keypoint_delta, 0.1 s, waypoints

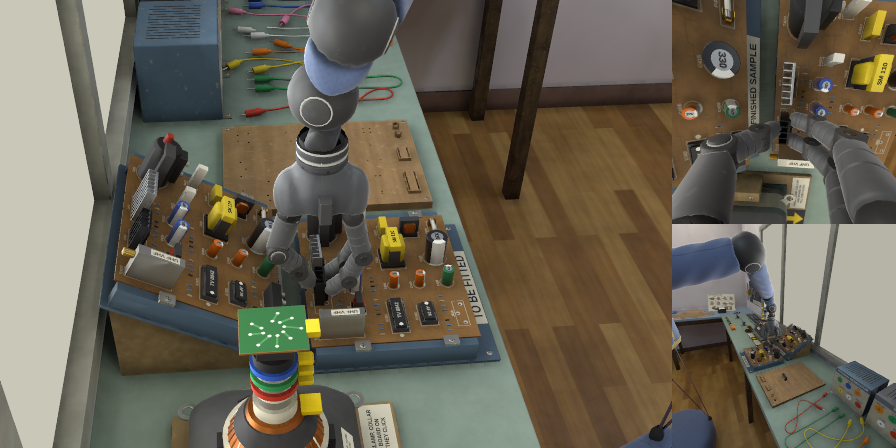R -2 745 803, 0 100 0, 99 0 12, 8, tips 0 -15 176, 15 16 178, -15 15 178. Base. Camera 1591, 2 64 77, 100 -3 0

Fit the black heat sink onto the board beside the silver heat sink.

R501506501508500500492500498t500510495i500493497m500492497 B500500500
